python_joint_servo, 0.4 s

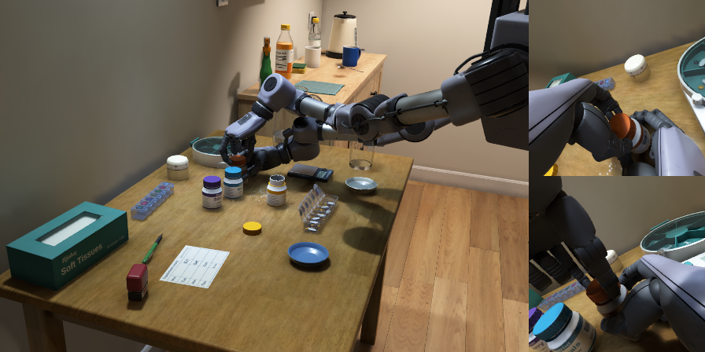R joints 46 -20 37 46 -31 8, 711 123 34, 10 90 -42, 99 -10 0, 41, tips 16 16 124, 23 71 125, 5 74 124, -12 43 55, -28 40 50. L joints 57 -21 31 -47 -79 75, 708 120 81, 0 0 -100, -60 -80 0, 39, tips 17 -20 125, 23 -75 125, 5 -74 126, -11 -41 60, -27 -38 54. Torso joints 476. Base. Camera -178 1282 640, 52 -76 -39, -82 -58 3
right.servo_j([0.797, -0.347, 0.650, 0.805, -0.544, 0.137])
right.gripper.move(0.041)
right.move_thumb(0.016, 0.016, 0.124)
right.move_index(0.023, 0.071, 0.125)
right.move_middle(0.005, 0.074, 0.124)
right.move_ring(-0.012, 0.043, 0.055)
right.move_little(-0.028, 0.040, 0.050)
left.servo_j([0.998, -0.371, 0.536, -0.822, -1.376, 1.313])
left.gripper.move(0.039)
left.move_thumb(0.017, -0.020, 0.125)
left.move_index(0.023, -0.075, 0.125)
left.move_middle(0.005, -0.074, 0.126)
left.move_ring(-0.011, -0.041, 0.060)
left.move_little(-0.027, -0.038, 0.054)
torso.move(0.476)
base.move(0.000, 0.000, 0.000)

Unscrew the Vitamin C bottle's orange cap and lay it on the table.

right.servo_j([0.797, -0.346, 0.650, 0.801, -0.546, 0.144])
right.gripper.move(0.027)
right.move_thumb(0.020, 0.056, 0.111)
right.move_index(0.021, 0.051, 0.119)
right.move_middle(0.005, 0.055, 0.118)
left.servo_j([0.894, -0.366, 0.748, -0.771, -1.312, 1.015])
left.gripper.move(0.044)
left.move_thumb(0.017, -0.017, 0.125)
left.move_index(0.023, -0.079, 0.126)
left.move_middle(0.005, -0.078, 0.126)
left.move_ring(-0.011, -0.041, 0.061)
left.move_little(-0.027, -0.038, 0.055)
